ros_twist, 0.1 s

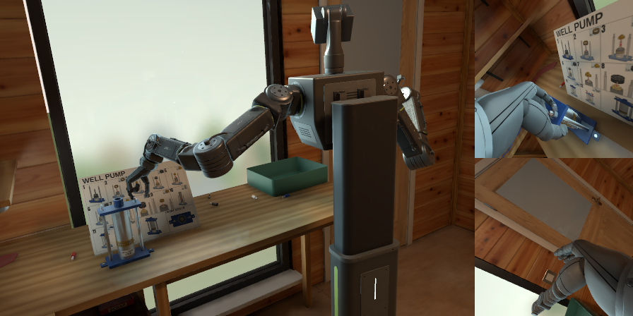R 399 -431 472, 75 65 12, 66 -74 -15, 81, tips 13 -10 103, 18 89 104, 3 90 105, -11 90 102, -24 88 86. L 259 674 222, 0 -1 -100, -28 -96 1, 22, tips 13 -16 104, 13 -65 105, 6 -37 62, -8 -33 55, -18 -34 49. Base. Camera -1014 731 656, 91 -31 -26, -34 -94 -8

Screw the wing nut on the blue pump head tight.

right_twist: {linear: {x: 0.000, y: 0.000, z: 0.000}, angular: {x: 0.00, y: 0.00, z: 0.00}}
right_gripper: {position: 0.081}
right_thumb: {thumb_x: 0.000, thumb_y: 0.000, thumb_z: 0.000}
right_index: {index_x: 0.000, index_y: 0.000, index_z: 0.000}
right_middle: {middle_x: 0.000, middle_y: 0.000, middle_z: 0.000}
right_ring: {ring_x: 0.000, ring_y: 0.000, ring_z: 0.000}
right_little: {little_x: 0.000, little_y: 0.000, little_z: 0.000}
left_twist: {linear: {x: -0.022, y: -0.053, z: 0.000}, angular: {x: 0.00, y: 0.00, z: 0.00}}
left_gripper: {position: 0.020}
left_thumb: {thumb_x: 0.000, thumb_y: 0.000, thumb_z: 0.000}
left_index: {index_x: 0.000, index_y: 0.000, index_z: 0.000}
left_middle: {middle_x: 0.000, middle_y: 0.000, middle_z: 0.000}
left_ring: {ring_x: 0.000, ring_y: 0.000, ring_z: 0.000}
left_little: {little_x: 0.000, little_y: 0.000, little_z: 0.000}
cmd_vel: {linear: {x: 0.000, y: 0.000}, angular: {z: 0.00}}
